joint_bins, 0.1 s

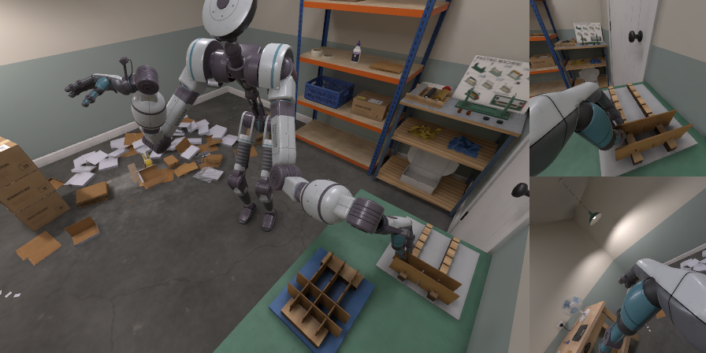R joints 61 27 -11 142 137 115 -77, 610 -407 443, 92 -33 -22, -33 -94 7, 119, tips 21 -14 152, 30 130 154, 6 130 155. L joints 68 12 45 82 -65 -96 102, 590 821 72, 20 46 -86, 92 -38 1, 9, tips 21 -43 153, 30 -72 155, 5 -72 154. Torso joints 435. Base. Camera 1141 563 793, -68 -29 -67, -37 93 -3

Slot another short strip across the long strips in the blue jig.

128 128 128 128 128 128 128 255 128 128 128 128 128 128 128 128 128 128 128 128 128 128 128 128 2 128 127 128 128 130 128 128 130 128 128 128 128 128
